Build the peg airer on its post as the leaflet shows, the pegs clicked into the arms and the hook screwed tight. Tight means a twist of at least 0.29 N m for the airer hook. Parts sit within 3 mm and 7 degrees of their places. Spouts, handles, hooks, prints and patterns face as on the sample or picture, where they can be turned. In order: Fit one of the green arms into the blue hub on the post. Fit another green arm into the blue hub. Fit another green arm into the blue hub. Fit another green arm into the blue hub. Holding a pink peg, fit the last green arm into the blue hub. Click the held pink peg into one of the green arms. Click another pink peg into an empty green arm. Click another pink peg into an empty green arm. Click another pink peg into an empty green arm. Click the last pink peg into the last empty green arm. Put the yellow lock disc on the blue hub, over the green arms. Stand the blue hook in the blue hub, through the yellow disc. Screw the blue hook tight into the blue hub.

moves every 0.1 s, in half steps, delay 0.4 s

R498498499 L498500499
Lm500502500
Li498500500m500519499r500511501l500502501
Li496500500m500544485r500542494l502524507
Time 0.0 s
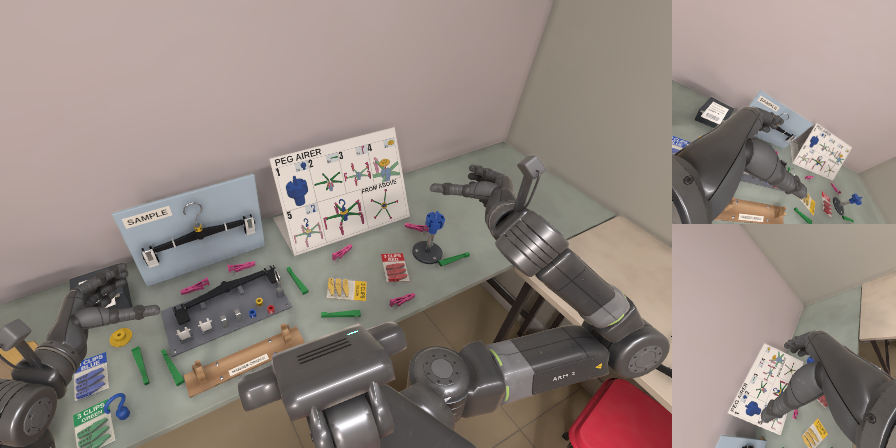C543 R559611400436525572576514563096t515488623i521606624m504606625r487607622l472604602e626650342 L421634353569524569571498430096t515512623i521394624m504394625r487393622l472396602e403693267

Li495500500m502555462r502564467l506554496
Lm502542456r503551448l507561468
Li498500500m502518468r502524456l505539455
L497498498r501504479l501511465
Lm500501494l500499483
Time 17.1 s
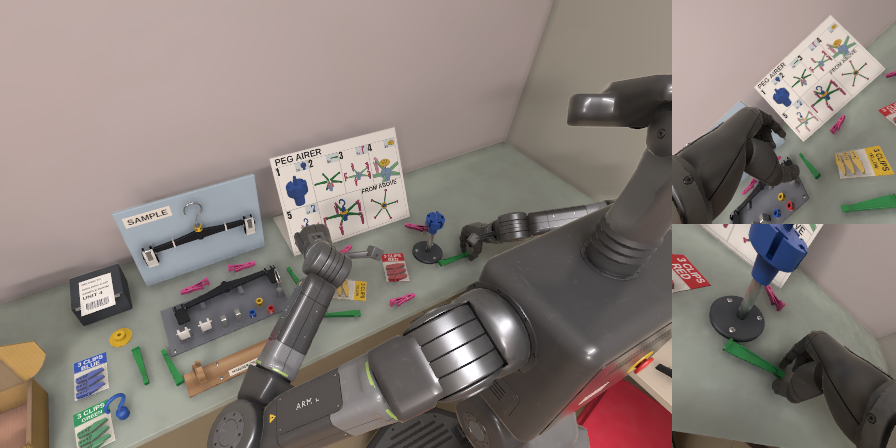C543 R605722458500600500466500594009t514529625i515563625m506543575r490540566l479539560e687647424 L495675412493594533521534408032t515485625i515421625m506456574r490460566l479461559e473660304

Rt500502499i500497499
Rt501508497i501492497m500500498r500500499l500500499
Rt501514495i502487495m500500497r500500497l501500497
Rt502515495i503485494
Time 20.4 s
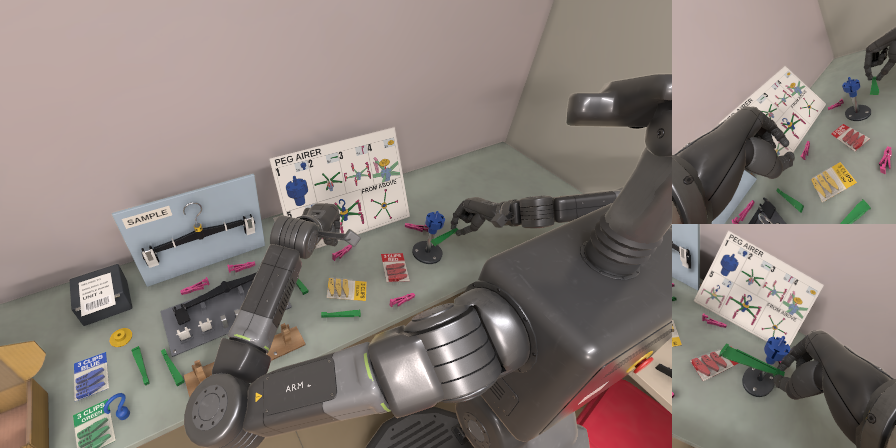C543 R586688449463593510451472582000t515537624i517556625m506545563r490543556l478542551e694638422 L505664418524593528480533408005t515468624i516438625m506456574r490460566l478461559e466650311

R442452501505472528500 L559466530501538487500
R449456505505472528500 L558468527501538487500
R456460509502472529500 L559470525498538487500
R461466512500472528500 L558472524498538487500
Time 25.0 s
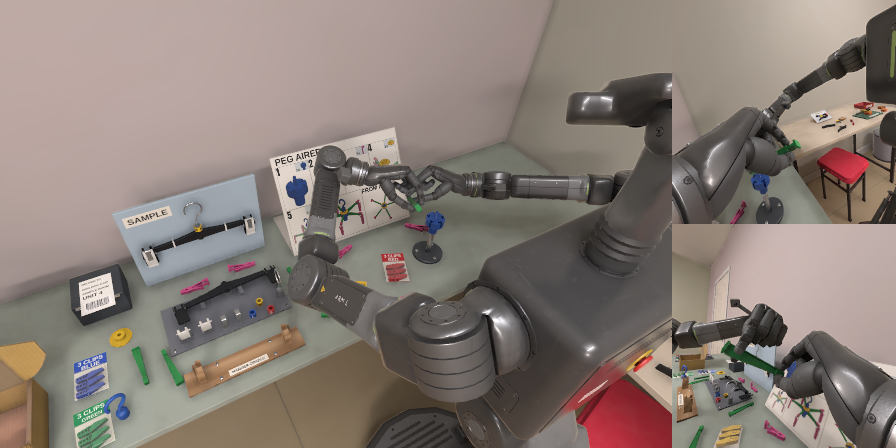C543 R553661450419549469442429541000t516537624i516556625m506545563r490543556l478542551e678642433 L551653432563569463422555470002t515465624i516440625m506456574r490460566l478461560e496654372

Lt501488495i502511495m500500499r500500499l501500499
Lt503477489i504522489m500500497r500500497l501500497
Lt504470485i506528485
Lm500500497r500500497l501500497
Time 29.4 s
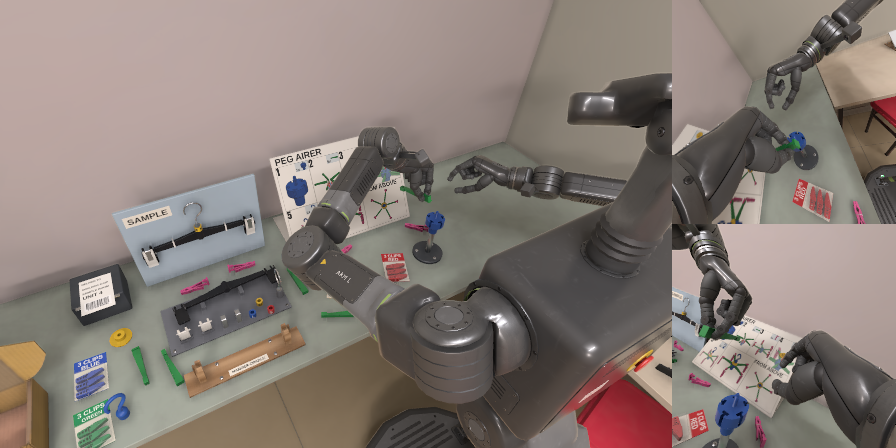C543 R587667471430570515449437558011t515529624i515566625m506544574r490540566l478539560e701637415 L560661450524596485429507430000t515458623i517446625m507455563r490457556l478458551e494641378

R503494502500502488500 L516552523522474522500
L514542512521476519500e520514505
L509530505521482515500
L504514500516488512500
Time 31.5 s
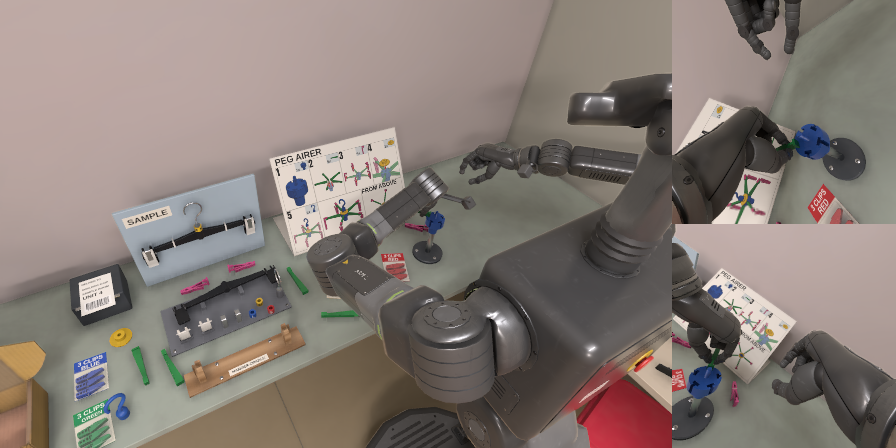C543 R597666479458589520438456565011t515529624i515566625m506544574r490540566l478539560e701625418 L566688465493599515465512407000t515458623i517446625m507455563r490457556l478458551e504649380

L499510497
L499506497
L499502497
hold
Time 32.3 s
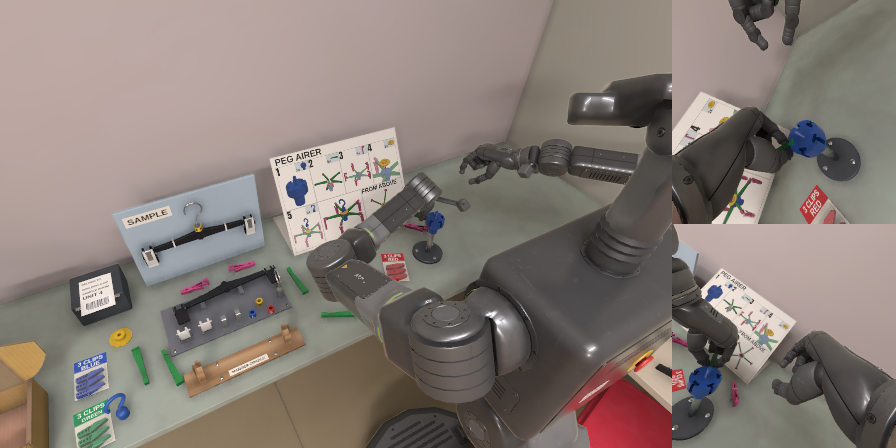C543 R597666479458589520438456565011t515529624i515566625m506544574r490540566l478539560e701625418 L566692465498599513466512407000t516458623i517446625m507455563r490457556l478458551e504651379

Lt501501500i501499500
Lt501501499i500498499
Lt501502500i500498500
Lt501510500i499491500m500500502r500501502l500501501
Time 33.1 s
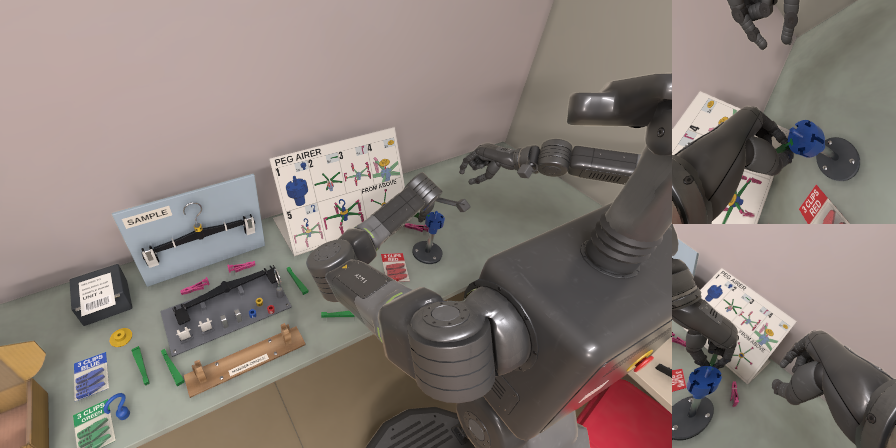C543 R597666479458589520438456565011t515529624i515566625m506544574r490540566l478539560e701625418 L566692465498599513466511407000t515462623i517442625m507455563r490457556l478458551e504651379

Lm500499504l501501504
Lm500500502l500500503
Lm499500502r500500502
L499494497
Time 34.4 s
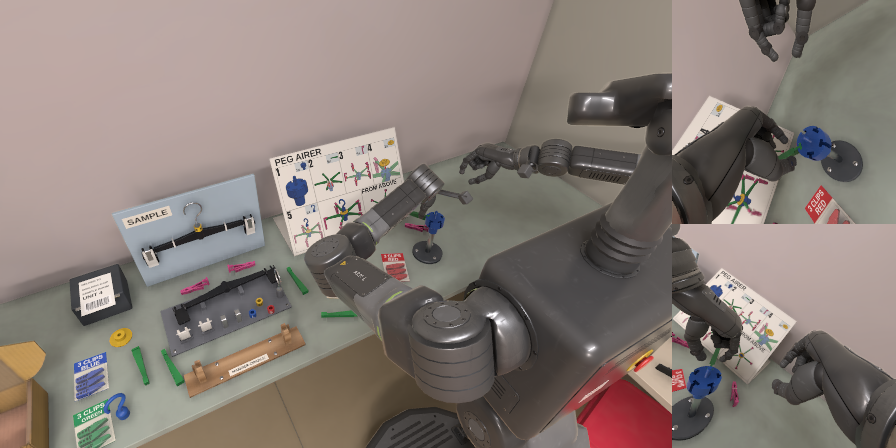C543 R597666479458589520438456565011t515529624i515566625m506544574r490540566l478539560e701625418 L566686465498599513466512407012t515472624i515435625m506456574r490460566l478461559e503648380

L421528424498490508500
L425530426498490508500
L422532427498490508500
L423532430498490508500e448506430
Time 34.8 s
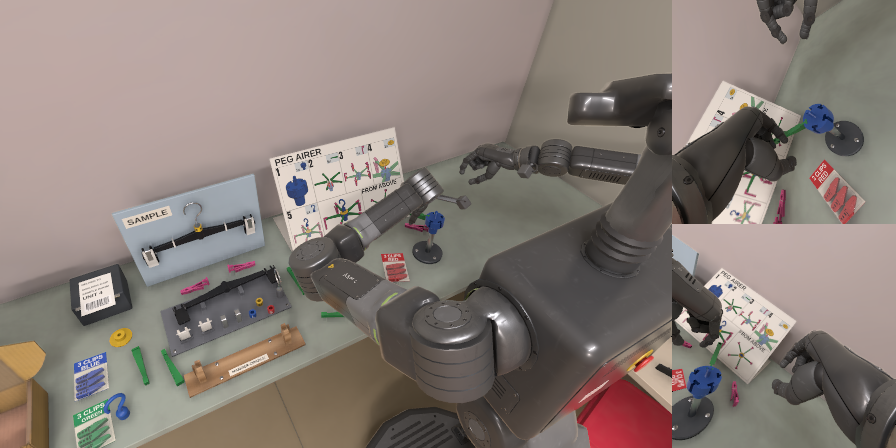C543 R597666479458589520438456565011t515529624i515566625m506544574r490540566l478539560e701626418 L556684455489599511475508404012t515472624i515434625m506456574r490460566l478461559e494648375

L424536428498490508500e449500429
L426536429499492506500
L425538431499492506500
L425538431496492507500
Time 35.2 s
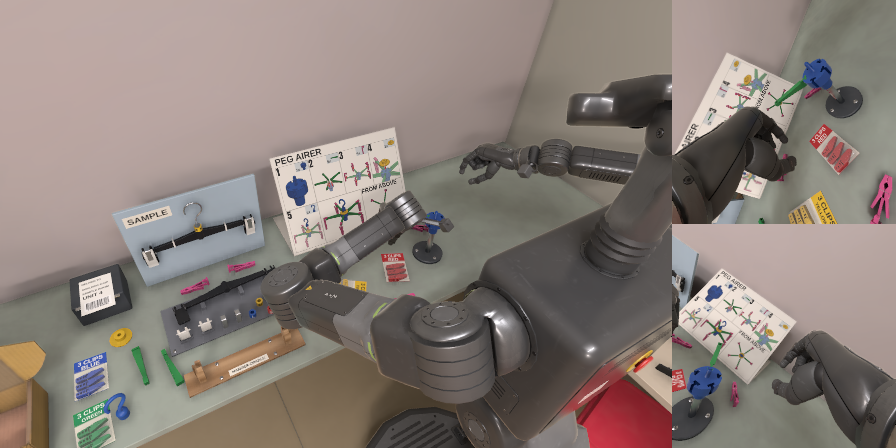C543 R596665479458589520438456565011t515529624i515566625m506544574r490540566l478539560e701625418 L542689442484598509481506402012t515472624i515434625m506456574r490460566l478461559e483651362

L425540431496490507500
L425542431498490508500
L425546434499488509500
L427548435498488511500e478488427
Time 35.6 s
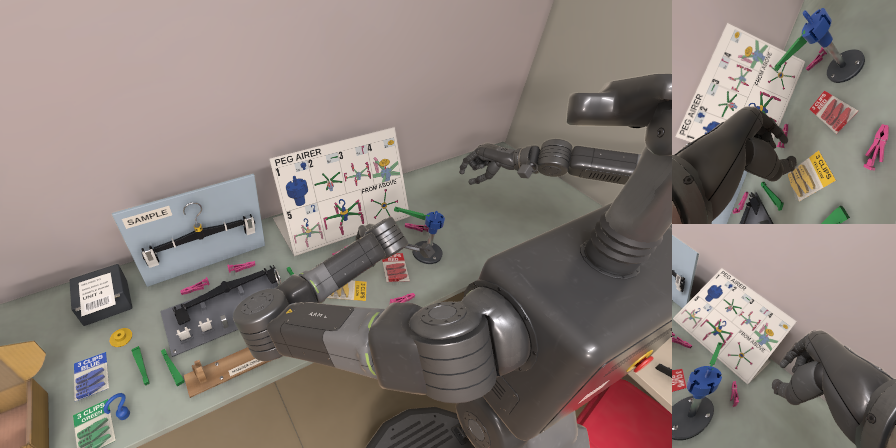C543 R597666479458589520438456565011t515529624i515566625m506544574r490540566l478539560e701625418 L526697427479597507487504401012t515472624i515434625m506456574r490460566l478461559e473652346

L434546443497486510500
L449540457497486510500
L468532472498488508500
L484518488
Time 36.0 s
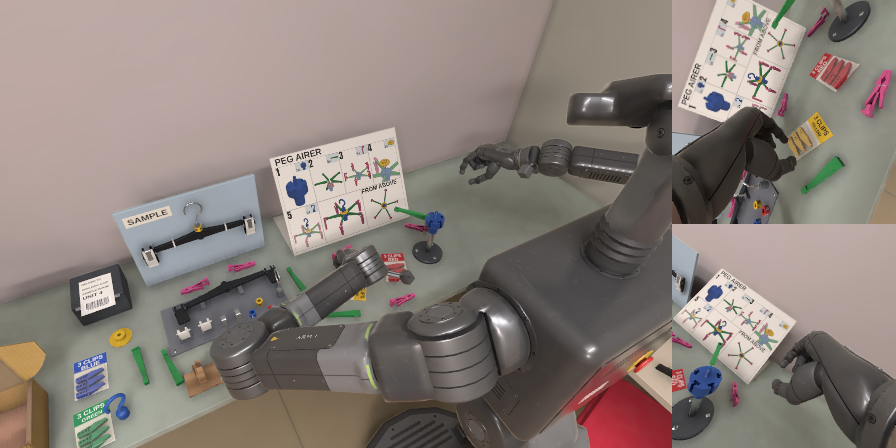C543 R597666479458589520438456565011t515529624i515566625m506544574r490540566l478539560e701625418 L511705413473596504494502400012t515472624i515434625m506456574r490460566l478461559e468651330

hold
hold
hold
hold
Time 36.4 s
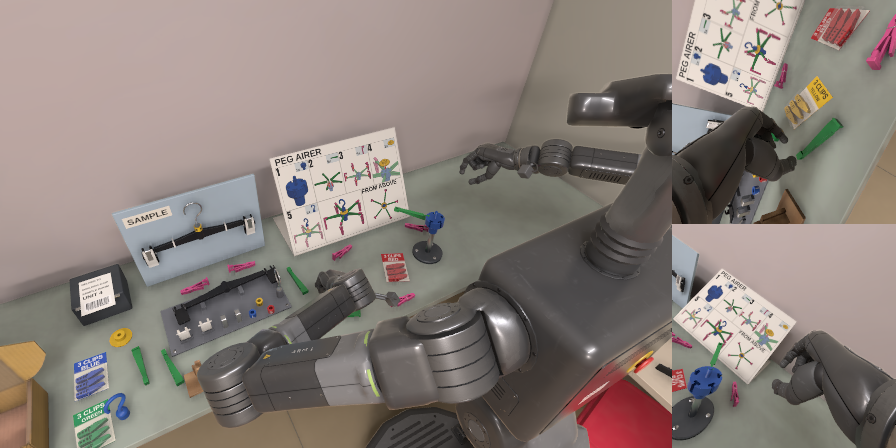C543 R597665479458589520438456565011t515529624i515566625m506544574r490540566l478539560e701625418 L501713404468595500502500400012t515472624i515434625m506456574r490460566l478461559e466651321

hold
L500500500
hold
hold
L500498500
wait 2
L496508500
L494516499
L494522499
L494522499
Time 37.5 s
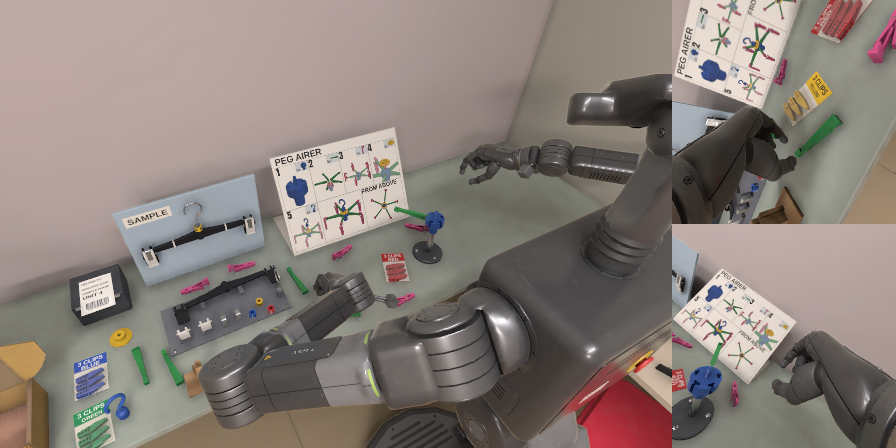C543 R597665479458589520438456565011t515529624i515566625m506544574r490540566l478539560e701625418 L500714404466594499503500400012t515472624i515434625m506456574r490460566l478461559e466651321

L494522499501502503500
L494520499
L494520499
L494518499
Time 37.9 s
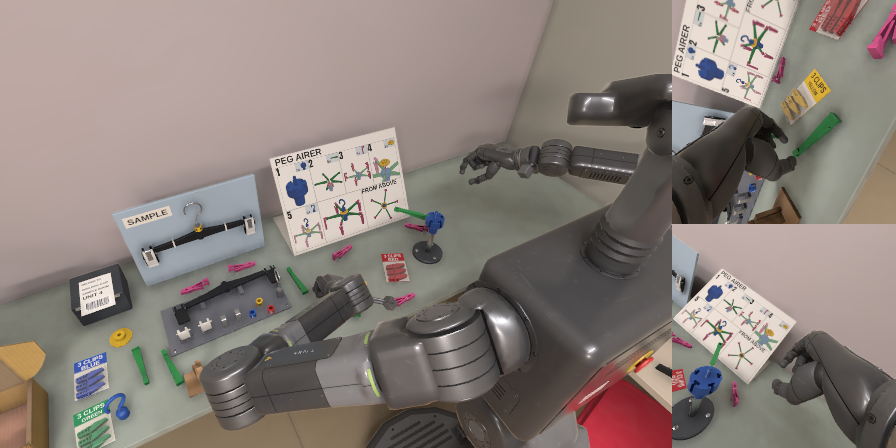C543 R597665479458589520438456565011t515529624i515566625m506544574r490540566l478539560e701625418 L500716404466594499503500400012t515472624i515434625m506456574r490460566l478461559e467652321

L496512500
L496506500
hold
hold
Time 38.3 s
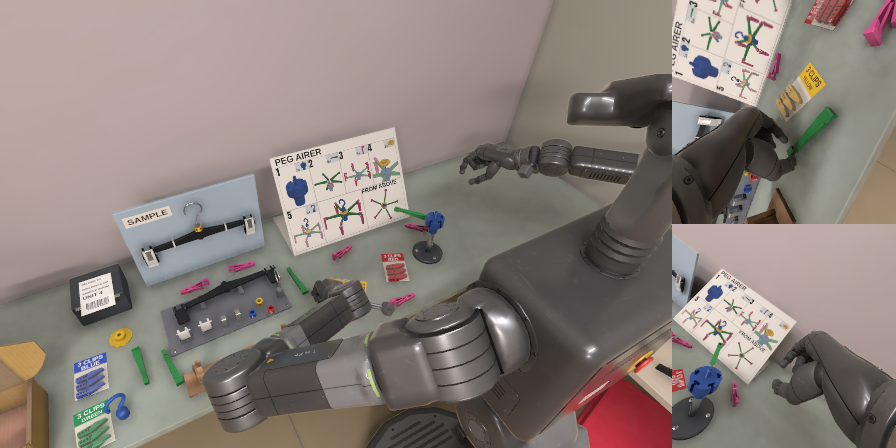C543 R597665479458589520438456565011t515529624i515566625m506544574r490540566l478539560e701625418 L498721404465594499503500400012t515472624i515434625m506456574r490460566l478461559e468653320

Lt500498500i499502500
Lt500495500i500504500
hold
Lt501495500i501505500
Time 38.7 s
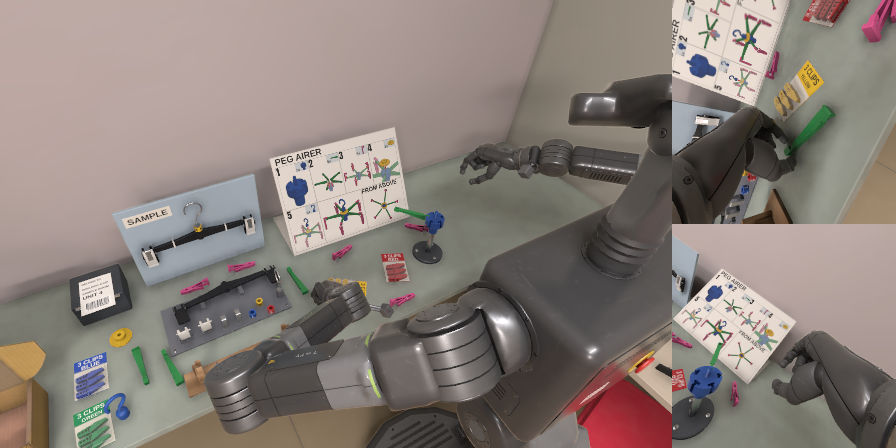C543 R597665479458589520438456565011t515529624i515566625m506544574r490540566l478539560e701625418 L498722404465594499503500400013t515473624i515434625m506456574r490460566l478461559e468654320

Lt501495500i501505500
L498504496498500499500i501505500
Lt500496500i500506500
Lt500496500i500507500
Lt500496500i501508499
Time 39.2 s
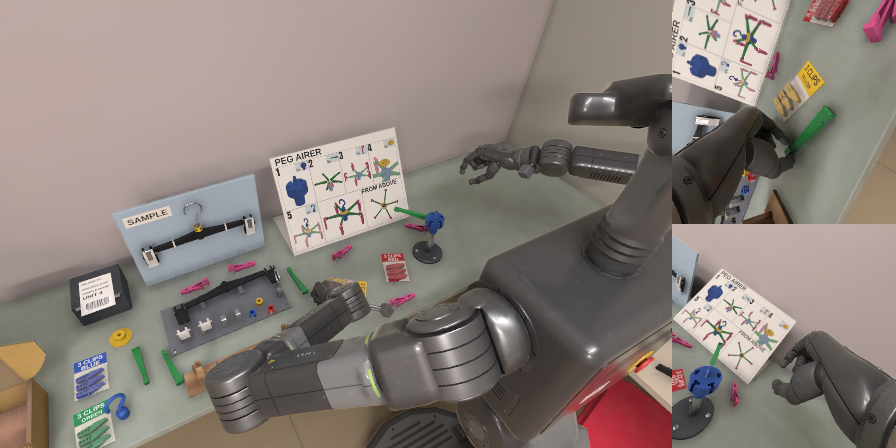C543 R597665479458589520438456565011t515529624i515566625m506544574r490540566l478539560e701625418 L498722404465594500502501400007t514469624i515437626m506456574r490460566l478461559e468654320

Lt500496500i501510499
Lt500499500i501508499
Lt501494497i502511496m500500499r500500499
Lt502487495i503516494m500500497r500500497l501500497
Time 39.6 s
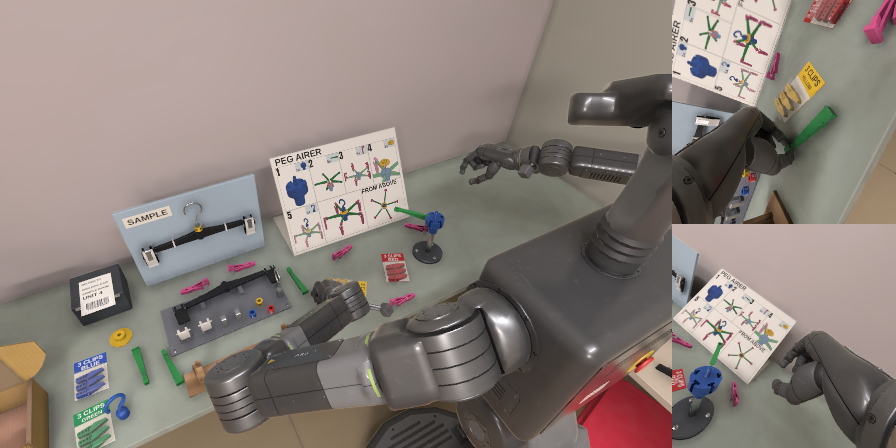C543 R597665479458589520438456565011t515529624i515566625m506544574r490540566l478539560e701625418 L498722404465594500502501400001t515464624i515439627m506456574r490460566l478461559e468654320

Lt502483493i503519492
Lt502484494m500500497r500500497
Lm500500497r500500497l501499498
Lt502485495m500500497l501499498
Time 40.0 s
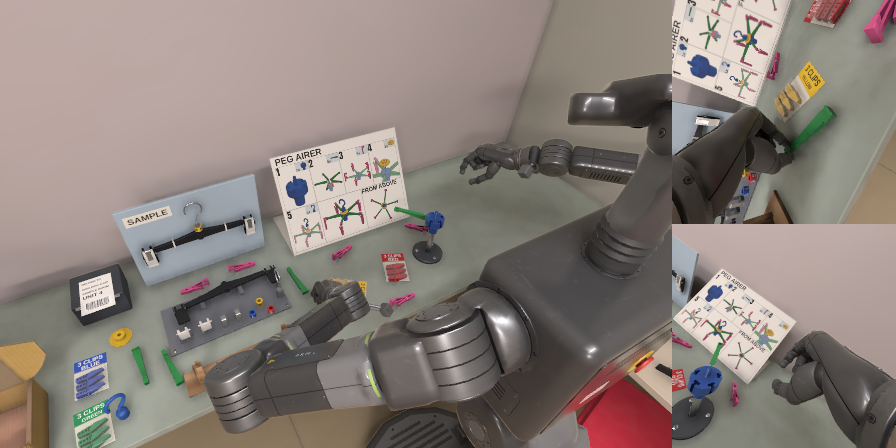C543 R597665479458589520438456565011t515529624i515566625m506544574r490540566l478539560e701625418 L498722404465594500502501400000t515463624i516442627m506456574r490460566l478461559e468654320

Lm500500497r500500497l500500498
L497502494m500500497r500500497l500500498
L497496494
L498490496m500500497r500499497l500499498
L498480499t502487496i503515495m500500497l500499498
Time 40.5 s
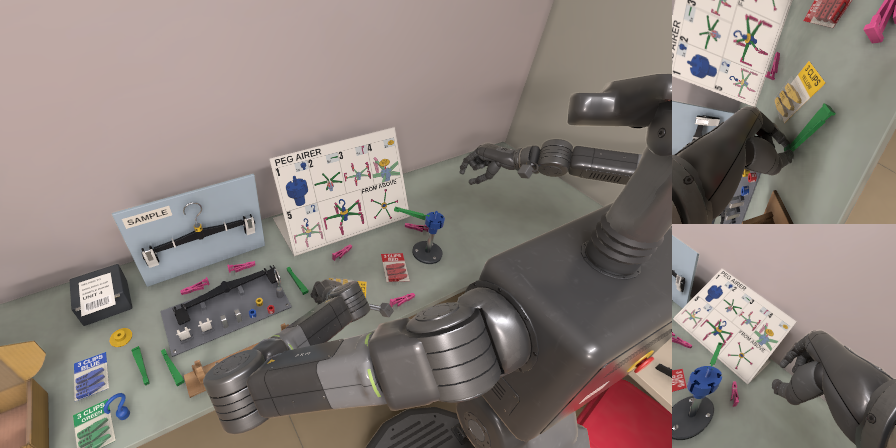C543 R597665479458589520438456565011t515529624i515566625m506544574r490540566l478539560e701625418 L498722404465594500502501400000t515462624i516443626m506456569r490460561l479460555e468654320

L498472499t501492498i502510497
L498472499i501509497m500499498r499499499l500499499
L500474500i501509497r499498500
L500482500
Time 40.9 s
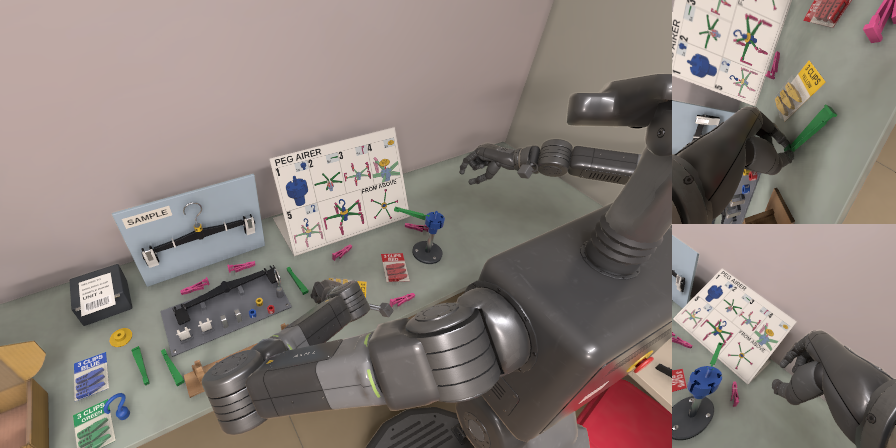C543 R597665479458589520438456565011t515529624i515566625m506544574r490540566l478539560e701625418 L498721404466594499502500400000t515463624i516443626m506456566r490459558l479460553e468653320

Lm500500501l500500501
L498496499
hold
hold
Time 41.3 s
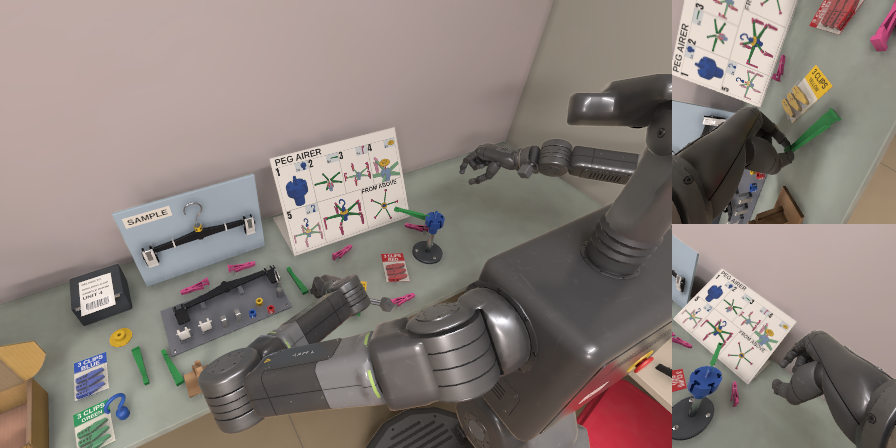C543 R597665479458589520438456565011t515529624i515566625m506544574r490540566l478539560e701625418 L498716404466594499502500400000t515463625i516443626m506455563r490458557l478459551e467651320

hold
L500490500499494495500
L502482501496488486500
L504470505494482478500e493482512
L508464507490476473500
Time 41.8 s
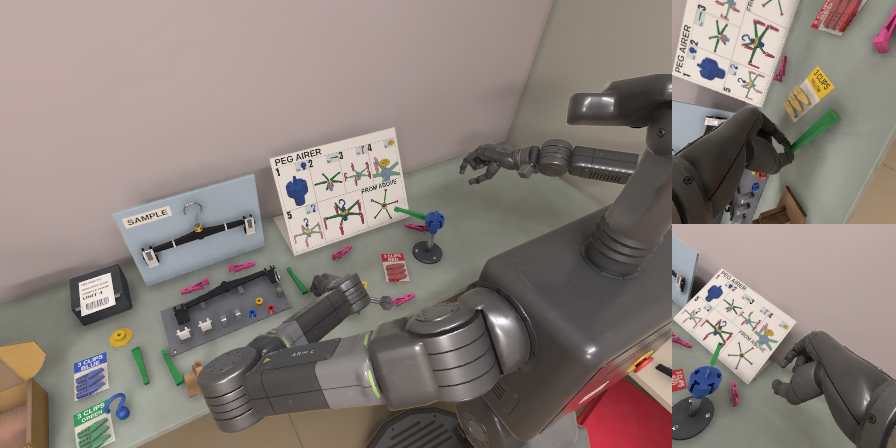C543 R597665479458589520438456565011t515529624i515566625m506544574r490540566l478539560e701625418 L498716404466594499502500400000t515463625i516443626m506455564r490457557l478459552e466651320

L513458510489474471500
L521460512488474470500
L529460514487474471500
L535460516487474471500
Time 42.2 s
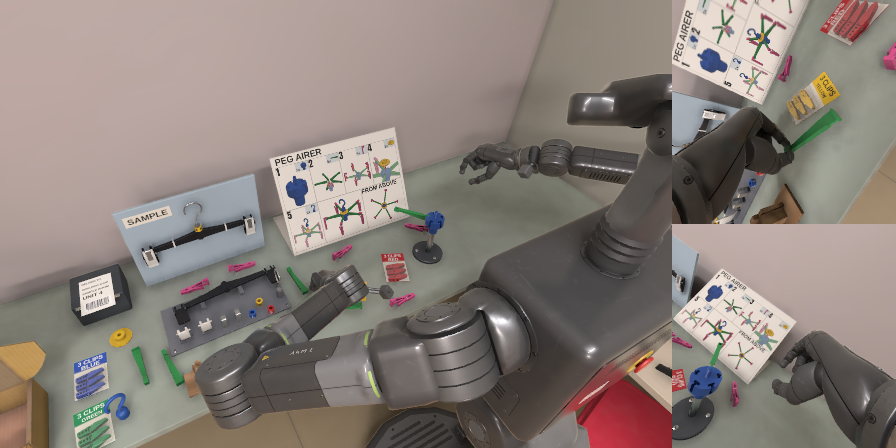C543 R597665479458589520438456565011t515529624i515566625m506544574r490540566l478539560e701625418 L499712404475597494511497401000t515463625i516443626m506455564r490457557l478459552e466650320

L539460516488474472500
L545460519487474471500
L549462519487474471500
L552462521486474473500
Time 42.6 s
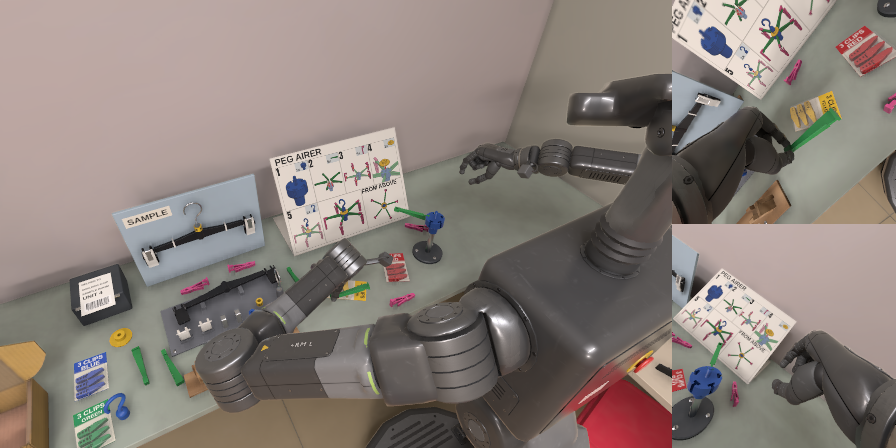C543 R597665479458589520438456565011t515529624i515566625m506544574r490540566l478539560e701625418 L503705406495599485525486404000t515463625i516443626m506455564r490457557l478459552e465647326

L557464521486472473500
L559464522486474473500
L562466524486474473500e523506552
L562468524486474473500e525504552
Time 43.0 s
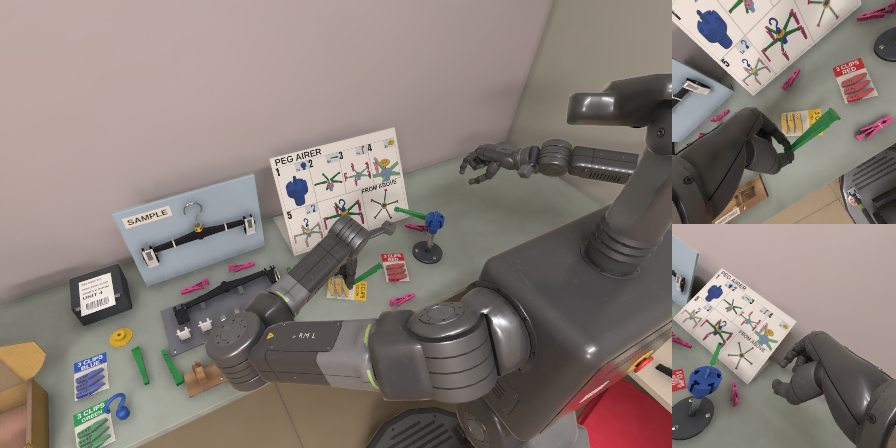C543 R597665479458589520438456565011t515529624i515566625m506544574r490540566l478539560e701625418 L514697410520595477539470413000t515463625i516443626m506455564r490457557l478459552e467648334

L565470524486474473500
L568470523485474475500t502490497
L569472524483474474500t502491497i501508498
L568472526483474474500
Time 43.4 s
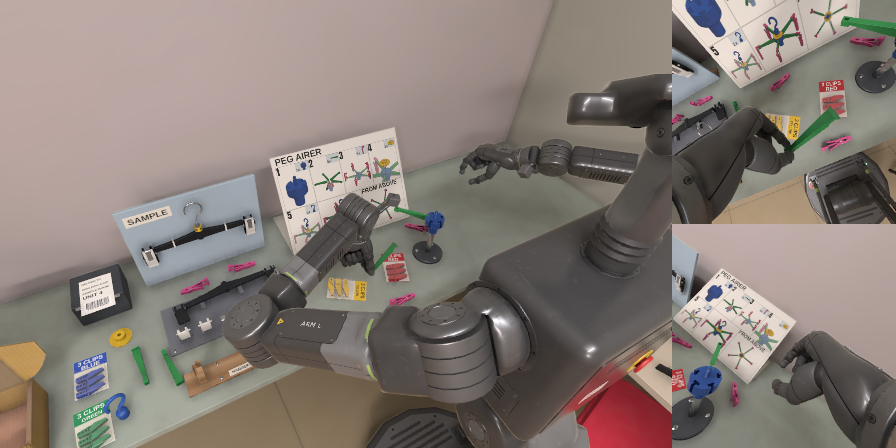C543 R597666479458589520438456565011t515529624i515566625m506544574r490540566l478539560e701625418 L527690415541587473547455424000t515463625i516443626m506455564r490457557l478459552e472650344

L569474524483476474500i501509497
L568478523483476474500i502511496
L569480521483476474500
L566482522483474474500i502510497
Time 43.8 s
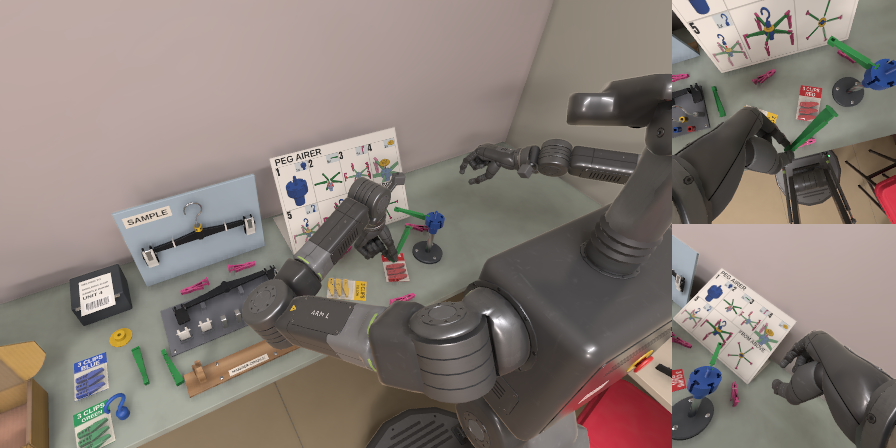C543 R597666479458589520438456565011t515529624i515566625m506544574r490540566l478539560e701625418 L539685420558577473550441436000t515463624i516442626m506455564r490457557l478459552e478652354

L564484521482474476500i501508497m500500499
L562486520480474475500t500491497i501509497
L562488520480476475500t500492497
L560490516481476473500t500491497
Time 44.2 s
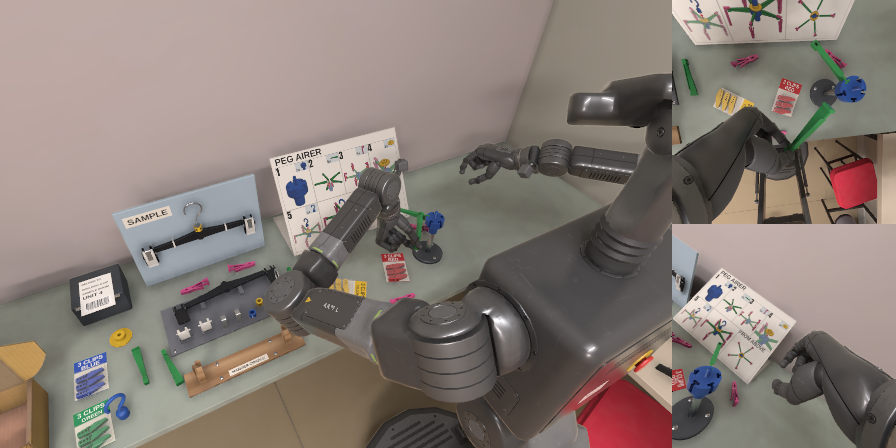C543 R597666479458589520438456565011t515529624i515566625m506544574r490540566l478539560e701625418 L555679426576560477546424455000t516463624i516443626m506455565r490457557l478459552e486655362

L554494515480476475500
L550496513478476474500t501489497i502511497r500500499l501500499
L546500513478476474500t500492498i501509498
L542502511478476474500i502510497
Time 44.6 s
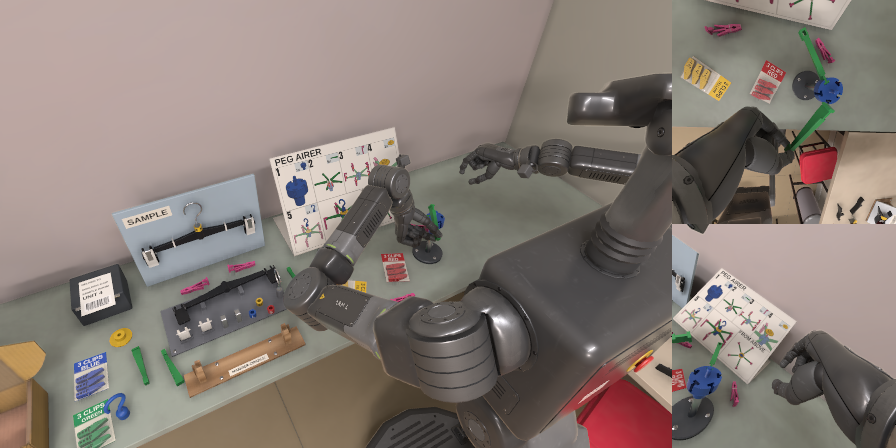C543 R597666479458589520438456565011t515529624i515566625m506544574r490540566l478539560e701625418 L566677430588545483539413471000t516463624i516442626m506455564r490457557l478459552e494659367

L536506509477476475500
L531508506477478475500r500500501l500500501
L524512502477478475500i501509497e518526485
L518514501479478476500
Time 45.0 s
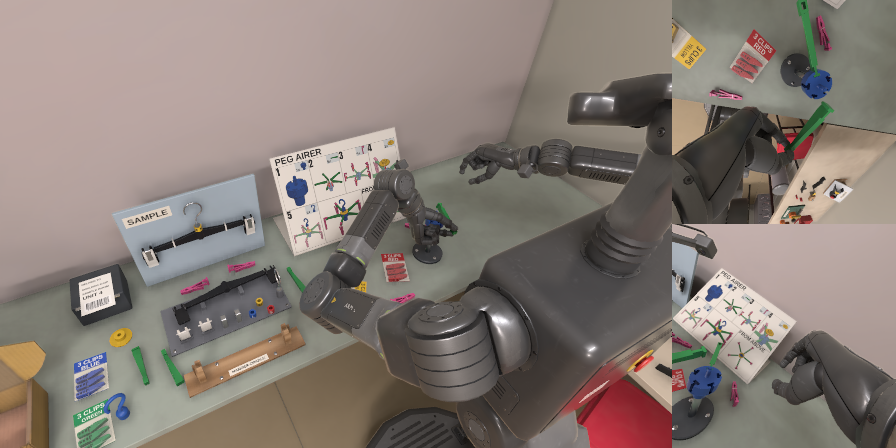C543 R597666479458589520438456565011t515529624i515566625m506544574r490540566l478539560e701625418 L578676434597525494524403492000t516462624i516442627m506455564r490457557l478459551e501663368

L510514499482480480500
L504512498484486484500
L499506497492492491500
L499502497496496495500
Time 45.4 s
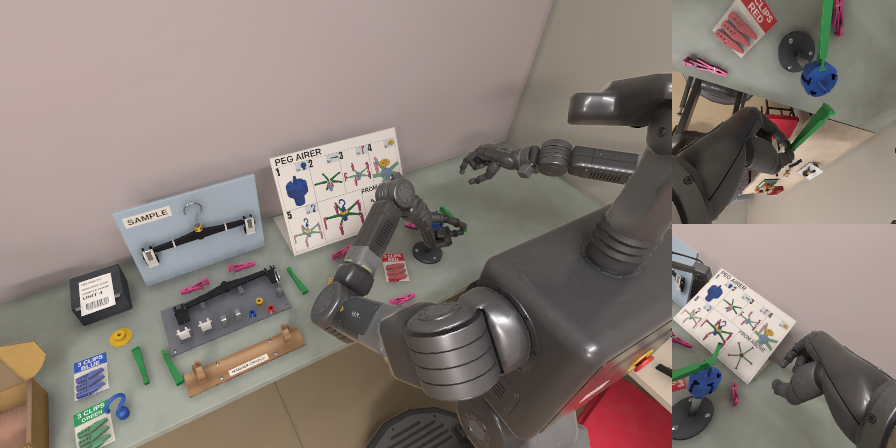C543 R597666479458589520438456565011t515529624i515566625m506544574r490540566l478539560e701625418 L584677436599510505510401507000t515463624i516443626m506455564r490458557l478459552e507669367

L499500497
hold
hold
hold
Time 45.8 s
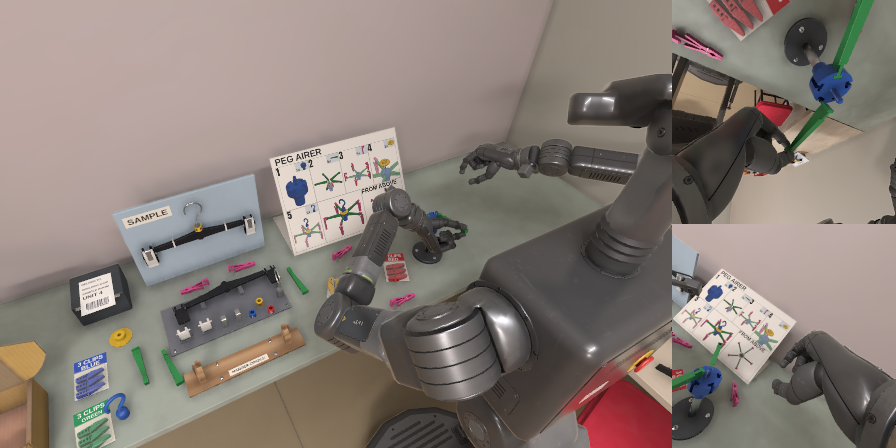C543 R597665479458589520438456565011t515529624i515566625m506544574r490540566l478539560e701625418 L585679437599499515497402518000t515463624i516442626m506455564r490458558l478459552e508673363

hold
L498498496
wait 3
L498500496502502497500
L496504495506506494500
L496510495506508494500
L497510498
L499510497
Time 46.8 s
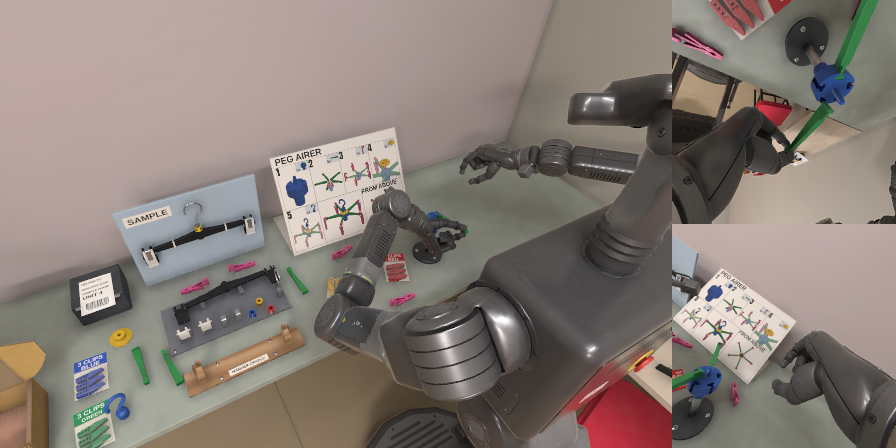C543 R597666479458589520438456565011t515529624i515566625m506544574r490540566l478539560e701625418 L585679437599499516496402519000t515463624i516442626m506455564r490458558l478459552e508673363

L500506496
L500504496
L501502498
hold
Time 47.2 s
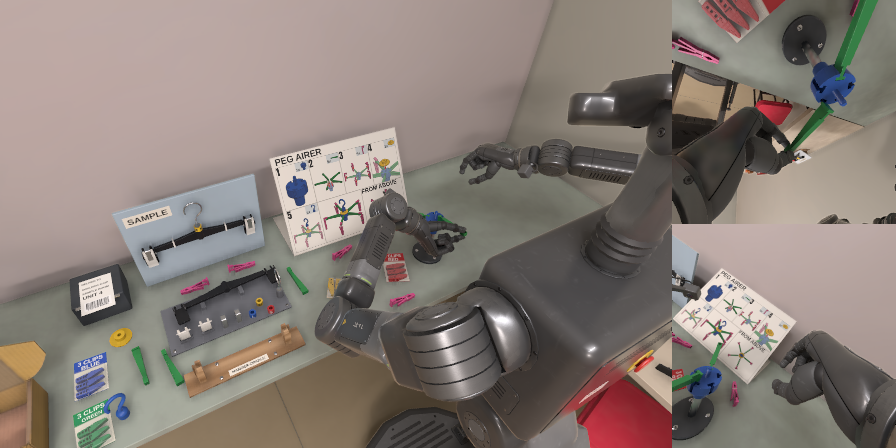C543 R597666479458589520438456565011t515529624i515566625m506544574r490540566l478539560e701625418 L585681436599496512494402516000t515463624i516442626m506455564r490458558l478459552e509674362

L502500501
L500500500
L500500500
L501500498
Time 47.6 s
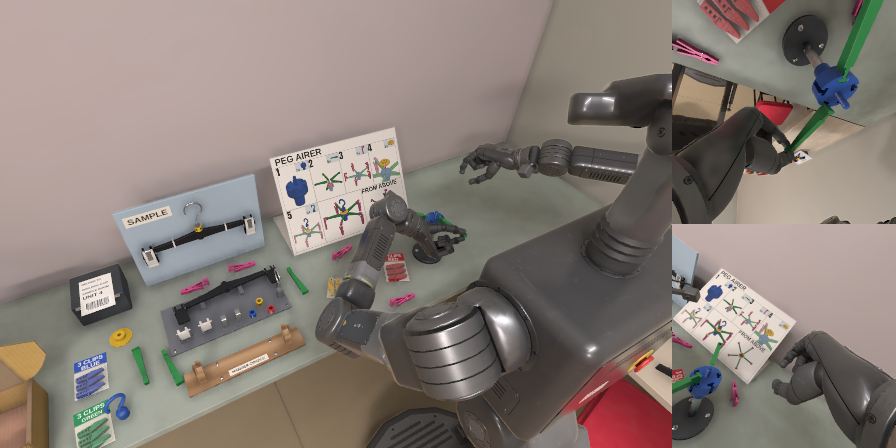C543 R597666479458589520438456565011t515529624i515566625m506544574r490540566l478539560e701625418 L585682436599496512494401516000t515463624i516442626m506455564r490458558l478459552e509675361

hold
hold
hold
hold
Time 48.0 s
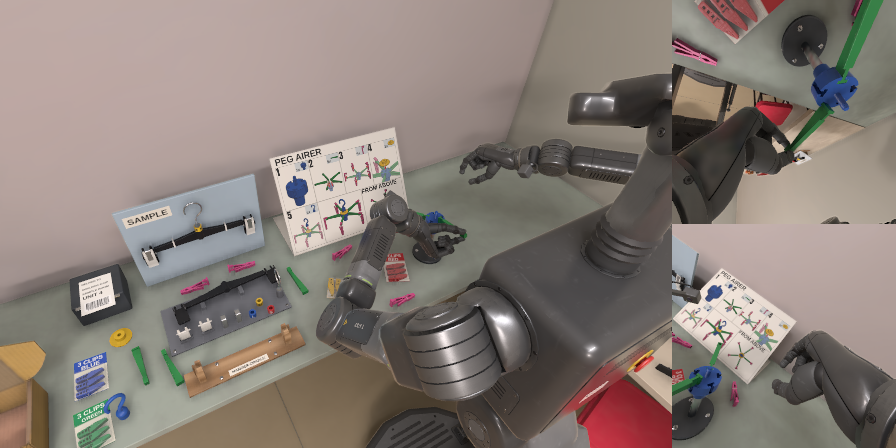C543 R597666479458589520438456565011t515529624i515566625m506544574r490540566l478539560e701625418 L585683436599496512494401516000t515463624i516442626m506455564r490458558l478459552e509675362

L498500496498500499500
L499504495497502498500
L499510495495502497500
L500510496493502496500
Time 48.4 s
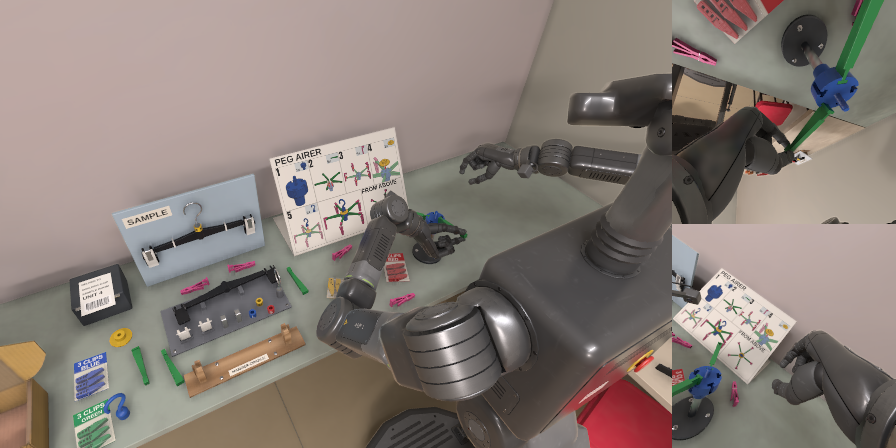C543 R597666479458589520438456565011t515529624i515566625m506544574r490540566l478539560e701625418 L586683436599496512494402516000t515463624i516442626m506455564r490458558l478459552e510675362

L500512496491500495500
L500510496491500495500
L499512497
L499510497497500498500
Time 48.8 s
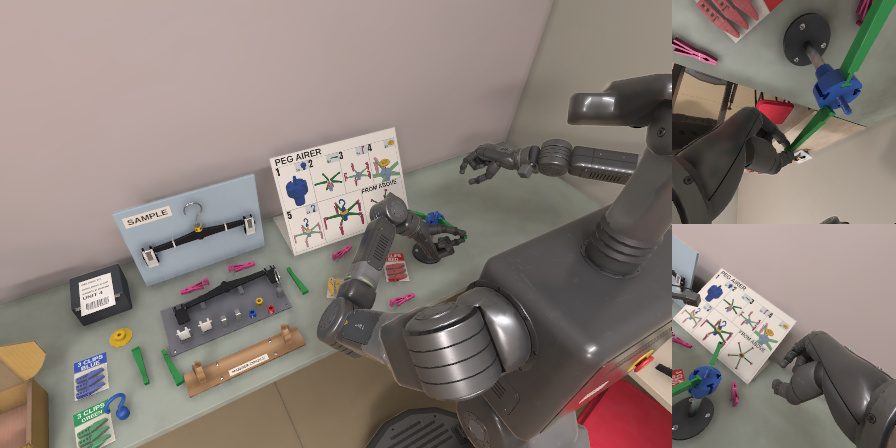C543 R597666479458589520438456565011t515529624i515566625m506544574r490540566l478539560e701625418 L585683436599495511493402518000t515463624i516443626m506455564r490458558l478459552e510675362

L499510497t502491497i501508498m500501501
L499510497500500500500
L499512497503500502500
L499512497
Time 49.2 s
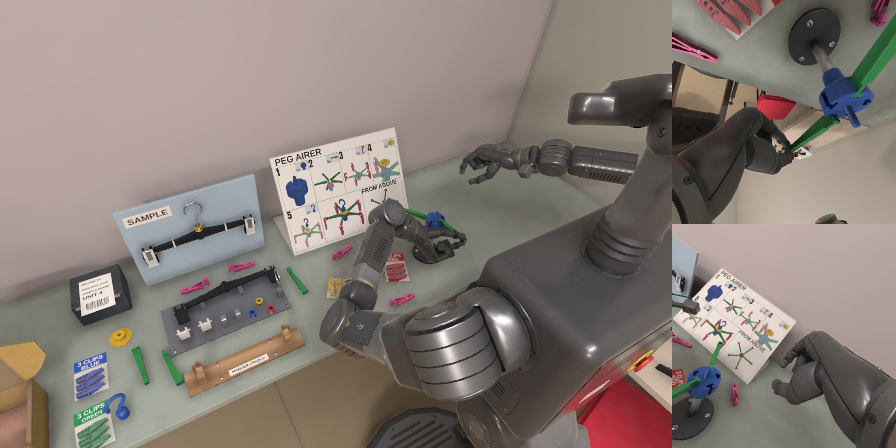C543 R597666479458589520438456565011t515529624i515566625m506544574r490540566l478539560e701625418 L586686436599493511490403523000t514463624i516443626m506455564r490458558l478459552e511676361

L499510497503500502500
L499506497
L499504497502500501500
hold
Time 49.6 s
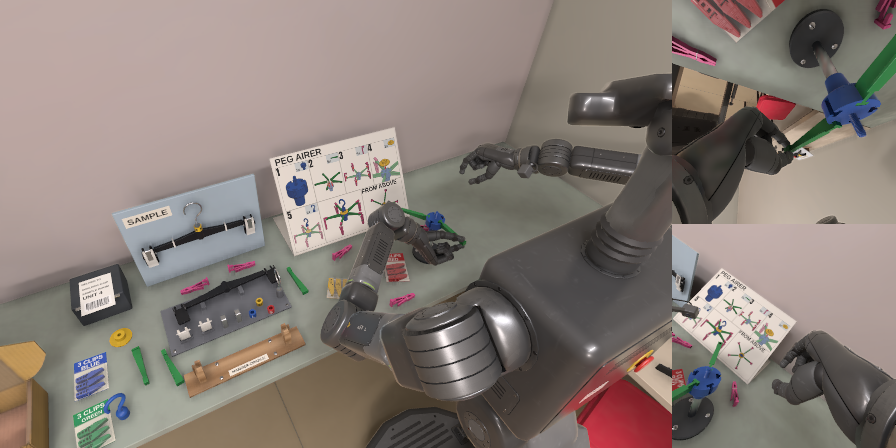C543 R597666479458589520438456565011t515529624i515566625m506544574r490540566l478539560e701625418 L586689436599493511490403523000t514463624i516442627m506456565r490458558l478459552e512676361

hold
hold
Lt503493498i501506498
Lt501498499i500502499
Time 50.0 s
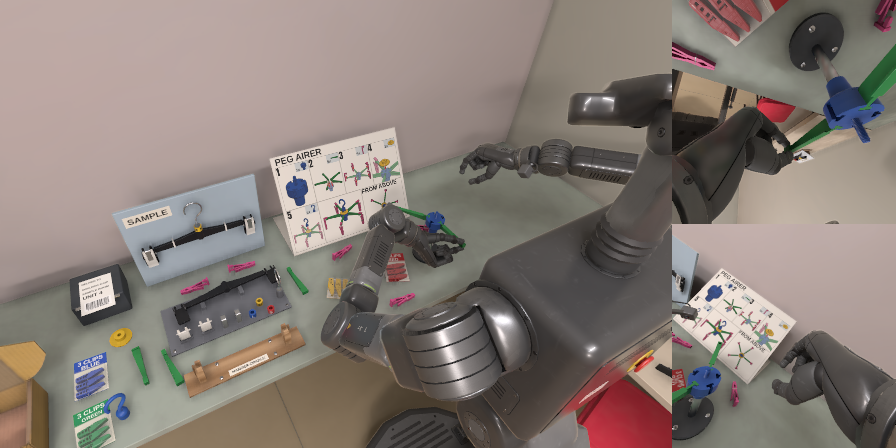C543 R597666479458589520438456565011t515529624i515566625m506544574r490540566l478539560e701625418 L586691435599493511491403522000t514463624i516442627m506456565r490458558l478459552e512677360

Lt500501500i500499500
Lt500501500i500499500
Lt500501500i500498500
Lt500502500i499497500
Lt500506500i499493500m500500501r500501501l500501501
Lt501508500i499493499m500499503r500500503l500501504
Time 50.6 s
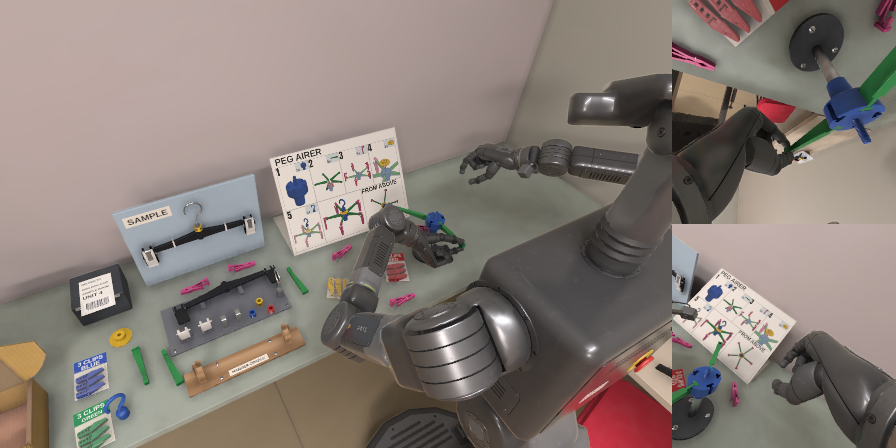C543 R597666479458589520438456565011t515529624i515566625m506544574r490540566l478539560e701625418 L586691435599494511491403522001t514464624i516442626m506456565r490458558l478459552e512677360

Lt501505500i500495499m500500504r500500504
Li500499499m500500504r500500504l500500503
Lm500500504r500500503
Lm500500502l500500502
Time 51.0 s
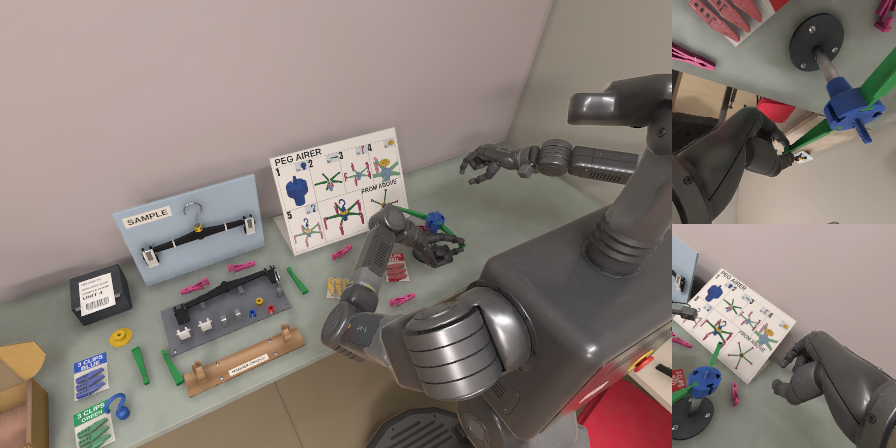C543 R597666479458589520438456565011t515529624i515566625m506544574r490540566l478539560e701625418 L586691435599494511491403522005t514467624i515438626m506456565r490458558l478459552e512677360

Lm500500502r500500502
L492498498m500500502
L483498497l501500501
L468500495m500500502r500501501
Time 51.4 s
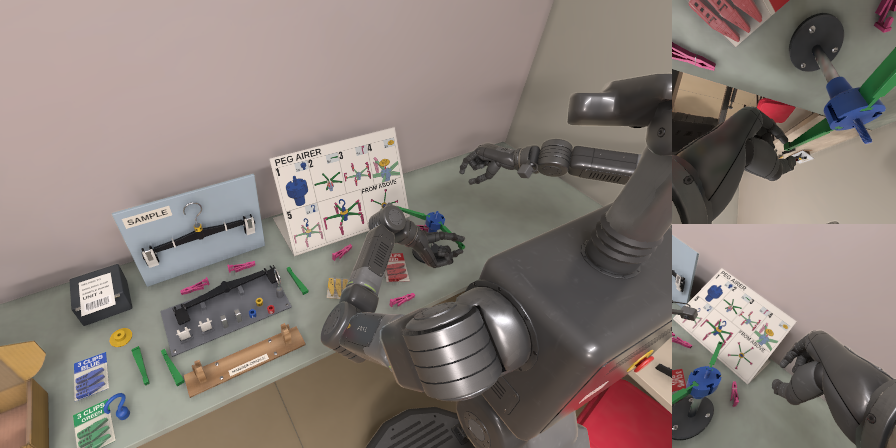C543 R597666479458589520438456565011t515529624i515566625m506544574r490540566l478539560e701625418 L586691435599494511491403522012t514472624i515434625m506456570r490458563l478460556e512677360

L456498493502500501500i500499500
L446494489498498511500r500501501l500501501
L441486486495498520500m500501501r500501501
L428482481495498529500
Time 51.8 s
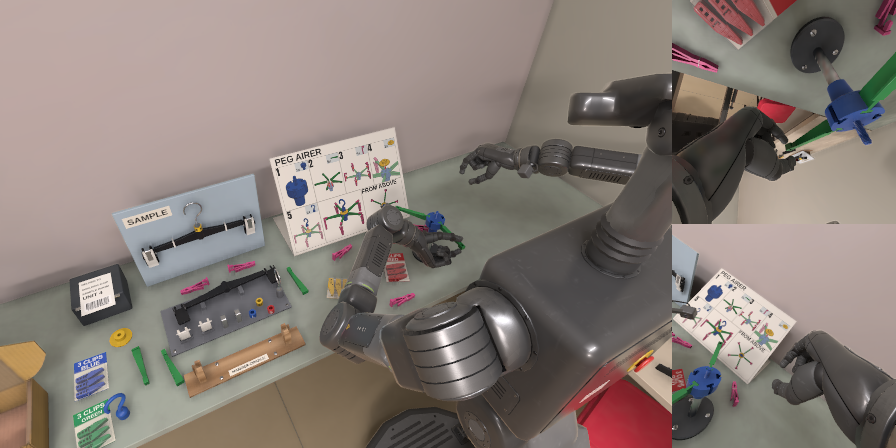C543 R597666479458589520438456565011t515529624i515566625m506544574r490540566l478539560e701625418 L584691435599494511491403522012t514472624i515434625m507456572r490458564l478460558e511677360

L410482471494498534500l501500501
L397484463494496534500
L390488459495496529500
L388492458494498527500
